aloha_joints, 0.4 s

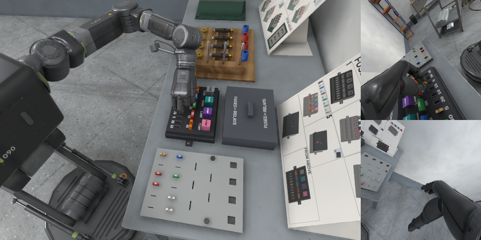R joints 144 51 -84 117 -80 98 -113, 396 -184 322, 0 0 -100, 100 0 0, 96, tips 15 -12 123, 21 106 124, 4 106 125, -13 107 122, -28 104 102. L joints 69 82 -55 105 121 -71 -56, 421 336 69, 3 -7 -100, -27 96 -8, 1, tips 15 -40 124, 24 -56 125, 7 -55 125, -10 -42 56, -22 -42 51. Torso joints 188. Base. Camera 663 -86 655, -30 51 -81, 90 43 -6
[1.210, 1.432, -0.955, 1.834, 2.110, -1.246, -0.985, 0.01, 0.015, -0.040, 0.124, 0.024, -0.056, 0.125, 0.007, -0.055, 0.125, -0.010, -0.042, 0.056, -0.022, -0.042, 0.051, 2.505, 0.895, -1.469, 2.041, -1.400, 1.715, -1.977, 1.00, 0.015, -0.012, 0.123, 0.021, 0.106, 0.124, 0.004, 0.106, 0.125, -0.013, 0.107, 0.122, -0.028, 0.104, 0.102, 0.188, 0.000, 0.000, 0.000]

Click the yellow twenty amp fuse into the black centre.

[1.147, 1.532, -0.965, 1.778, 2.197, -1.259, -1.156, 0.00, 0.016, -0.052, 0.120, 0.022, -0.051, 0.124, 0.006, -0.049, 0.122, -0.011, -0.043, 0.056, -0.021, -0.042, 0.051, 2.505, 0.894, -1.469, 2.042, -1.400, 1.715, -1.977, 1.00, 0.015, -0.012, 0.123, 0.021, 0.106, 0.124, 0.004, 0.106, 0.125, -0.013, 0.107, 0.122, -0.028, 0.104, 0.102, 0.188, 0.000, 0.000, 0.000]
